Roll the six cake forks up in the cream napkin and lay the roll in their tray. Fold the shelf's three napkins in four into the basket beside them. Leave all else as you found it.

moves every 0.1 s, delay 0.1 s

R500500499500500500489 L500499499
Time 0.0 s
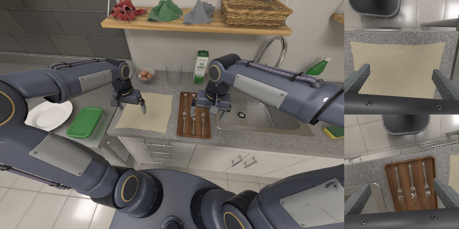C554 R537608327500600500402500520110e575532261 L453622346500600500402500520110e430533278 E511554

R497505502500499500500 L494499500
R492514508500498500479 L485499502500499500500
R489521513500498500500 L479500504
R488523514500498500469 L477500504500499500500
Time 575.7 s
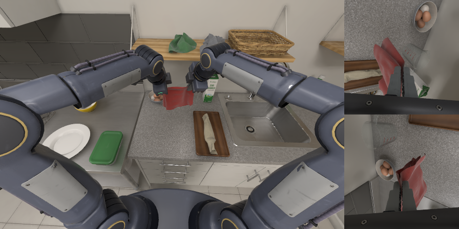C548 R521587374479583551511554416003e573536276 L493587372516582554490447584003e438533276 E503548

R503470501511511502500 L503470509511511501500
R501467501511507502500 L502468508511507501500
R501466502510503500500 L501466507511503501500
R501464503510500500500 L501464507510501500500
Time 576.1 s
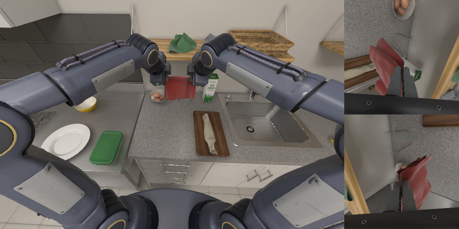C548 R523575375486574566497566425003e573534270 L495575376524573564503434575003e436533275 E503548

R500464504511500500500 L501463507510500499500
R501460506511500499500 L501460507511500499500
R501459506511500499500 L500459506511500499500
R500458507511500500500 L500458505511500500500
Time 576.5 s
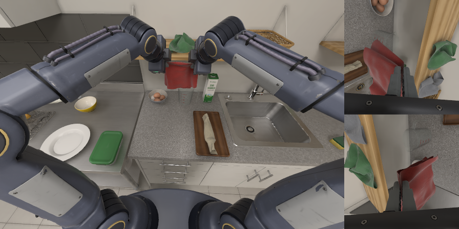C548 R523559377486564576497576435003e573534267 L495559380525563574503424564003e436533273 E503548

R500456507511500500500 L500456505511499500500
R500455508511500499500 L500455504511499499500
R500457507510500499500 L499457504510500499500
R500474504506500500500 L499473501506500500500
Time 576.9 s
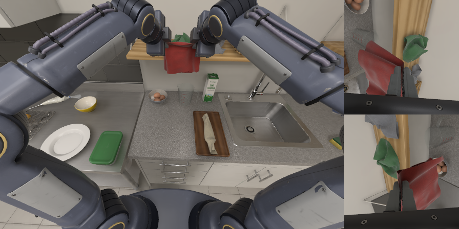C548 R523541381487551585498585448003e572533268 L495541383524551583502414552003e437533273 E503548

R500489501503500500500
L500499499501500500500
hold
hold
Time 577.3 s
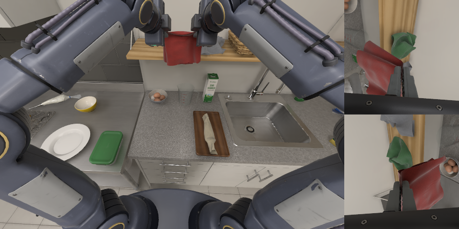C548 R523534382487546588498588453003e571533269 L495534383525546585502412547003e437533273 E503548

hold
hold
R500500498
hold
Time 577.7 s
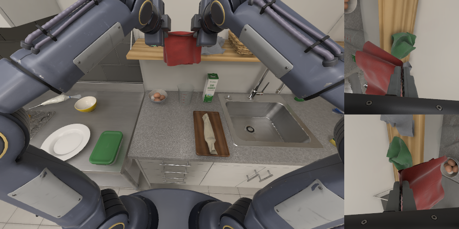C548 R523534382487546588498588453003e571533269 L495534383525546585502412547003e437533273 E503548

hold
hold
hold
hold
